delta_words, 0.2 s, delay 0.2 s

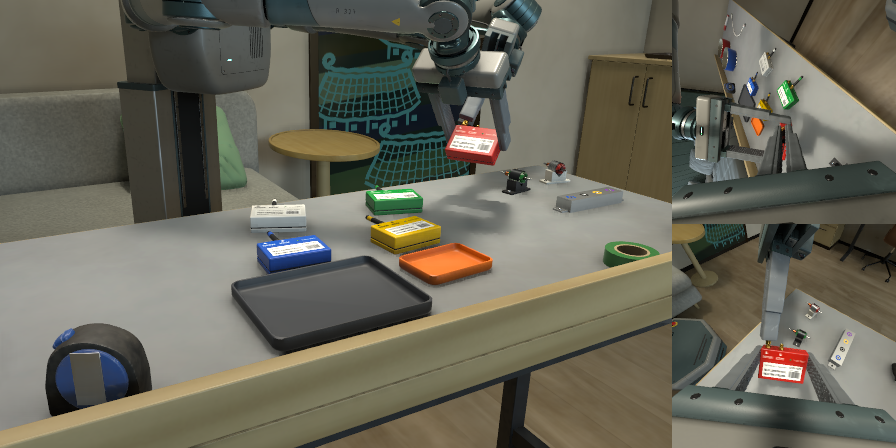R 230 187 949, 35 76 54, 83 1 -55, 79. L 222 160 992, -43 64 -63, 6 72 69, 7. Camera 1095, 0 34 94, 100 0 0

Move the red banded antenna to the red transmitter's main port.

R up 1 tipaway 0 close 13 L right 1 down 3 away 1 tipnear 26 cw 40 tipright 39 close 7
